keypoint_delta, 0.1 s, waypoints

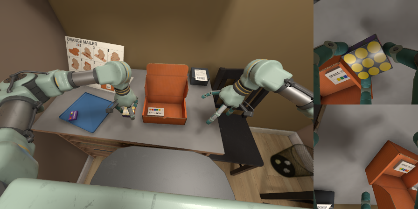R 272 474 334, -28 96 5, -96 -28 5, 142, tips 0 -82 147, 71 41 147, -71 41 146. L -137 506 347, 0 100 0, -100 0 5, 61, tips 0 37 146, 33 -19 146, -35 -20 146. Base. Head 5 52. Camera 613, 0 79 61, 100 0 0

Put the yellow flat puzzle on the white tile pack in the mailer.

R500500500500500499500500501t500500500i500500500m500500500 L541500495515499500487499498t500491498i484507496m517509495 B500500500 E501500
